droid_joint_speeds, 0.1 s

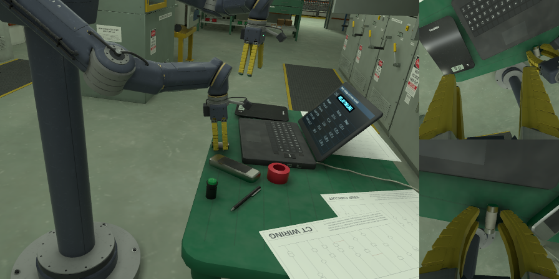R joints 54 -5 -84 67 76 -94 74, 559 160 733, 12 6 -99, 46 -89 0, 38. L joints 57 54 -57 104 115 -123 92, 558 366 939, 0 0 -100, 11 -99 0, 110. Camera 969 -779 1245, -39 81 -44, 88 46 7

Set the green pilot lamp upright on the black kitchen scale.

[0.12, 0.25, 0.04, 0.53, 0.25, -0.38, 0.51, 0.66, 0.01, 0.00, -0.01, 0.00, 0.00, -0.01, 0.01, 0.00]
